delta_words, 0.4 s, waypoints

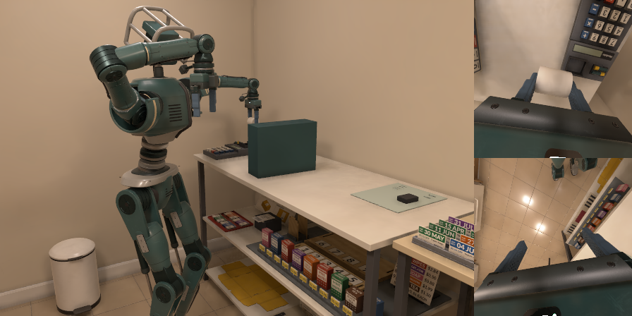R -108 165 1297, 0 100 0, 36 0 93, 110. L 87 349 2248, 1 100 0, -48 1 88, 57. Base. Camera 562, 0 24 97, 100 2 0

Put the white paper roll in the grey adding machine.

R right 0 L left 40 down 85 away 75 tipaway 0 close 8 B500500500
